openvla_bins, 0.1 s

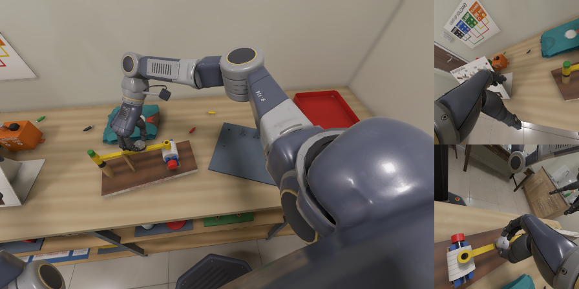R -258 -4 631, -1 60 80, -46 71 -54, 25, tips 15 24 125, 24 65 125, 6 63 125, -10 43 56, -22 42 51. L -526 76 460, 0 60 80, 57 66 -49, 96, tips 15 12 123, 21 -106 124, 4 -106 125, -13 -107 122, -28 -104 102. Base. Camera 674, 0 -60 -80

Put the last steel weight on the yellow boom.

128 129 130 128 128 128 28 128 128 128 128 128 128 128 128 128 128 128 128 128 128 128 128 128 128 128 128 128 255 128 128 128 128 128 128 128 128 128 128 128 128 128 128 128 128 128 128
